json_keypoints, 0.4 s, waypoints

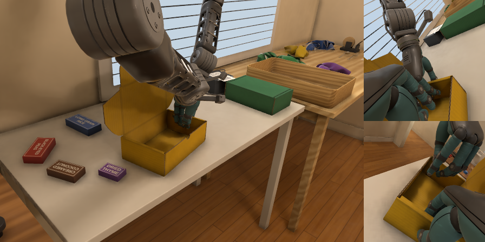R 111 -59 787, 1 0 -100, -14 99 0, 4, tips 16 43 122, 21 62 125, 4 62 125, -12 63 122. L 56 30 848, 19 -9 -98, -63 75 -19, 0, tips 11 -42 118, 26 -51 126, 3 -50 126, -12 -50 122. Base. Camera -450 680 1271, 56 -69 -46, -77 -64 4
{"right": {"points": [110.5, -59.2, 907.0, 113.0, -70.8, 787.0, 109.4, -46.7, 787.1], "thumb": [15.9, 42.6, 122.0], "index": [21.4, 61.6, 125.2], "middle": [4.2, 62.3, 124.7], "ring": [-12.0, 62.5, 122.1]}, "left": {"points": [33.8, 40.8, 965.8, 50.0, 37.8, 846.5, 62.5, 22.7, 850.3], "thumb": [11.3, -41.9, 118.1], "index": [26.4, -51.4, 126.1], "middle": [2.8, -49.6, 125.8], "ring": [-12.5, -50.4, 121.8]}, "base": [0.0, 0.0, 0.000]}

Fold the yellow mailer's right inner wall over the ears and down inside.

{"right": {"points": [109.0, -53.8, 903.9, 112.1, -69.9, 784.6, 109.2, -50.2, 783.6], "thumb": [18.2, 60.1, 113.8], "index": [20.7, 50.6, 121.8], "middle": [4.3, 58.4, 123.5], "ring": [-11.9, 61.0, 121.8]}, "left": {"points": [-6.4, 13.3, 972.1, 25.3, 8.2, 855.9, 42.9, -5.0, 863.7], "thumb": [10.9, -32.4, 121.1], "index": [23.7, -52.2, 126.4], "middle": [2.8, -51.3, 125.6], "ring": [-12.5, -50.5, 121.8]}}
